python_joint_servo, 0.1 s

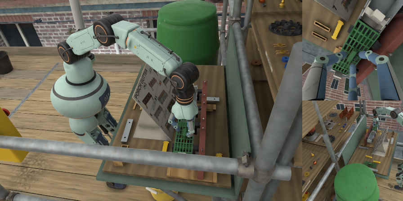R joints 30 52 54 3 69 -31, 570 -335 194, 0 0 -100, 100 -1 0, 38, tips 0 -27 147, 23 14 147, -23 14 147. Torso joints 310. Base. Camera 622 -947 879, -21 73 -65, 98 18 -11
arm.servo_j([0.529, 0.915, 0.940, 0.046, 1.207, -0.535])
arm.gripper.move(0.038)
arm.move_thumb(0.000, -0.027, 0.147)
arm.move_index(0.023, 0.014, 0.147)
arm.move_middle(-0.023, 0.014, 0.147)
torso.move(0.310)
base.move(0.000, 0.000, 0.000)

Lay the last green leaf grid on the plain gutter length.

arm.servo_j([0.494, 0.830, 1.051, 0.044, 1.179, -0.433])
arm.gripper.move(0.036)
arm.move_index(0.022, 0.013, 0.147)
arm.move_middle(-0.022, 0.014, 0.147)
